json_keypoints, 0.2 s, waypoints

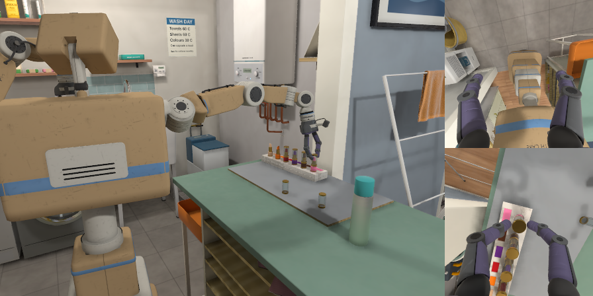R 51 -846 111, -23 -10 -97, -40 91 0, 27, tips 0 -22 146, 0 22 146. L 404 70 285, 0 0 -100, 0 -100 0, 126, tips 0 75 146, 0 -74 147. Base. Camera -961 -63 501, 90 -34 -27, -36 -93 -2
{"right": {"points": [79.6, -833.9, 226.7, 60.9, -867.8, 110.7, 41.9, -824.6, 110.7], "thumb": [0.0, -21.9, 145.7], "index": [0.0, 21.9, 146.2]}, "left": {"points": [404.5, 69.5, 404.5, 404.2, -3.2, 284.3, 404.3, 142.9, 284.7], "thumb": [0.0, 74.6, 146.0], "index": [0.0, -74.1, 146.5]}, "base": [0.0, 0.0, 0.000]}

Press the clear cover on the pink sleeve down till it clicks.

{"right": {"points": [79.1, -833.7, 233.7, 60.9, -868.6, 117.6, 40.9, -823.5, 117.7], "thumb": [0.0, -23.5, 145.6], "index": [0.0, 21.9, 146.1]}, "left": {"points": [404.4, 69.4, 404.6, 404.1, -3.2, 284.3, 404.1, 142.9, 284.9]}, "base": [0.1, 0.0, 0.000]}
